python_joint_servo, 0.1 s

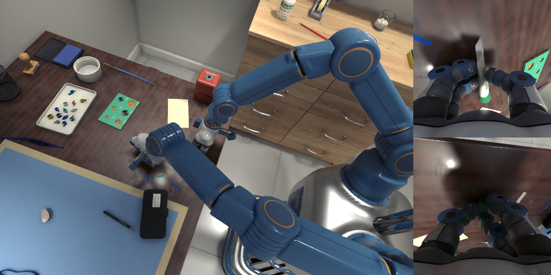R joints -4 50 0 89 -18 34 -73, 569 -90 26, 15 18 -97, -3 98 18, 0, tips 0 -14 116, 16 15 120, -15 3 117. L joints 1 81 40 42 110 -53 21, 728 9 24, 41 -11 -90, 87 -23 43, 8, tips 0 16 108, 15 -14 109, -15 -16 110. Torso joints 61. Camera 527 304 783, 3 -49 -87, -94 -31 14
right.servo_j([-0.075, 0.871, 0.008, 1.554, -0.322, 0.598, -1.277])
right.gripper.move(0.000)
right.move_thumb(0.000, -0.014, 0.116)
right.move_index(0.016, 0.015, 0.120)
right.move_middle(-0.015, 0.003, 0.117)
left.servo_j([0.018, 1.414, 0.690, 0.725, 1.917, -0.922, 0.365])
left.gripper.move(0.008)
left.move_thumb(0.000, 0.016, 0.108)
left.move_index(0.015, -0.014, 0.109)
left.move_middle(-0.015, -0.016, 0.110)
torso.move(0.061)

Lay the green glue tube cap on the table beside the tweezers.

right.gripper.move(0.002)
right.move_thumb(0.000, -0.015, 0.116)
right.move_index(0.016, 0.016, 0.119)
right.move_middle(-0.015, 0.004, 0.118)
left.servo_j([0.023, 1.404, 0.687, 0.746, 1.914, -0.918, 0.377])
left.gripper.move(0.010)
left.move_thumb(0.000, 0.017, 0.108)
left.move_index(0.015, -0.016, 0.109)
left.move_middle(-0.015, -0.018, 0.111)
